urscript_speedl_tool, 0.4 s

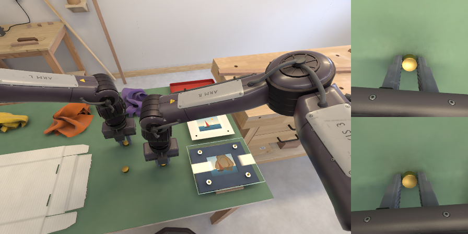R -46 584 267, 1 100 0, 98 -1 18, 24. L -203 585 353, 0 100 0, 98 0 18, 22. Base. Head 2 50. Camera 601, 0 77 64, 100 0 0

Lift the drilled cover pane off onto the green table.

speedl(in_tool([0.000, 0.000, 0.000, 0.00, 0.00, 0.00]), a=5) # right
rq_move(170) # right
speedl(in_tool([0.000, 0.001, -0.001, 0.00, 0.00, 0.00]), a=5) # left
rq_move(169) # left
set_base([0.000, 0.000, 0.000])
set_head([0.00, 0.00])
